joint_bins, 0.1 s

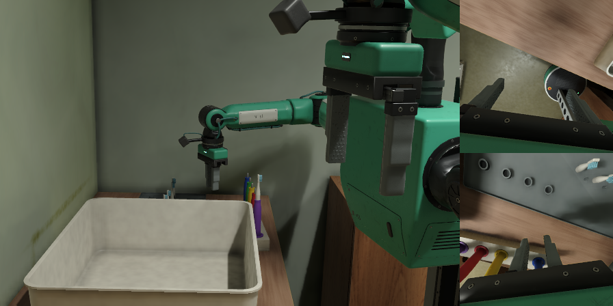R joints 94 106 -97 113 -92 88 -8, 351 -610 126, -1 0 -100, 28 -96 0, 26. L joints 166 68 -134 97 118 -115 25, 432 488 473, 0 0 -100, 0 -100 0, 110. Torso joints 599. Base. Camera 685 968 606, -23 -95 -23, -97 23 2

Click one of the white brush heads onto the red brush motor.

125 117 128 113 130 124 130 61 128 128 128 128 128 128 128 255 128 128 128 128
